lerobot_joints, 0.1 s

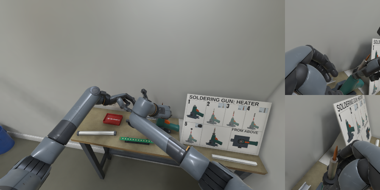R joints 45 1 -52 69 -8 -103 141, 643 1 166, 47 9 -88, 19 -98 0, 26, tips 16 26 124, 26 69 125, 6 68 124, -13 40 67. L joints 23 36 -9 88 90 -64 12, 618 159 209, -23 -81 -54, -96 28 -1, 27, tips 17 -25 123, 25 -68 125, 6 -68 124, -13 -41 67. Torso joints 702. Base. Camera 135 16 708, 76 14 -63, 18 -98 0
{"right_j1.pos": 45.4, "right_j2.pos": 1.4, "right_j3.pos": -51.7, "right_j4.pos": 68.7, "right_j5.pos": -7.9, "right_j6.pos": -103.4, "right_j7.pos": 141.1, "right_grip.pos": 27, "right_thumb_x.pos": 16.2, "right_thumb_y.pos": 26.2, "right_thumb_z.pos": 123.5, "right_index_x.pos": 25.5, "right_index_y.pos": 68.8, "right_index_z.pos": 124.6, "right_middle_x.pos": 5.6, "right_middle_y.pos": 67.7, "right_middle_z.pos": 124.4, "right_ring_x.pos": -13.1, "right_ring_y.pos": 40.5, "right_ring_z.pos": 66.8, "left_j1.pos": 22.9, "left_j2.pos": 35.6, "left_j3.pos": -8.8, "left_j4.pos": 88.2, "left_j5.pos": 90.3, "left_j6.pos": -63.9, "left_j7.pos": 11.8, "left_grip.pos": 28, "left_thumb_x.pos": 16.9, "left_thumb_y.pos": -24.9, "left_thumb_z.pos": 123.2, "left_index_x.pos": 25.5, "left_index_y.pos": -68.3, "left_index_z.pos": 124.5, "left_middle_x.pos": 5.6, "left_middle_y.pos": -68.5, "left_middle_z.pos": 124.2, "left_ring_x.pos": -13.1, "left_ring_y.pos": -40.6, "left_ring_z.pos": 66.7, "t1.pos": 702.0, "forward.pos": 0.0, "left.pos": 0.0, "turn_left.pos": 0.0}

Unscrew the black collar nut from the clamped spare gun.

{"right_j1.pos": 45.4, "right_j2.pos": 2.8, "right_j3.pos": -52.8, "right_j4.pos": 70.2, "right_j5.pos": -6.7, "right_j6.pos": -102.8, "right_j7.pos": 140.4, "right_grip.pos": 24, "right_thumb_x.pos": 17.2, "right_thumb_y.pos": 29.2, "right_thumb_z.pos": 122.5, "right_index_x.pos": 25.5, "right_index_y.pos": 66.4, "right_index_z.pos": 124.1, "right_middle_x.pos": 5.6, "right_middle_y.pos": 66.7, "right_middle_z.pos": 124.5, "right_ring_x.pos": -13.2, "right_ring_y.pos": 40.5, "right_ring_z.pos": 66.3, "left_j1.pos": 23.0, "left_j2.pos": 35.5, "left_j3.pos": -8.9, "left_j4.pos": 88.2, "left_j5.pos": 90.3, "left_j6.pos": -63.9, "left_j7.pos": 11.8, "left_grip.pos": 28, "left_thumb_x.pos": 17.0, "left_thumb_y.pos": -25.4, "left_thumb_z.pos": 123.4, "left_index_x.pos": 25.4, "left_index_y.pos": -68.5, "left_index_z.pos": 124.6, "left_middle_x.pos": 5.6, "left_middle_y.pos": -68.7, "left_middle_z.pos": 124.3, "left_ring_x.pos": -13.2, "left_ring_y.pos": -40.6, "left_ring_z.pos": 67.3, "t1.pos": 702.1, "forward.pos": 0.0, "left.pos": 0.0, "turn_left.pos": 0.0}
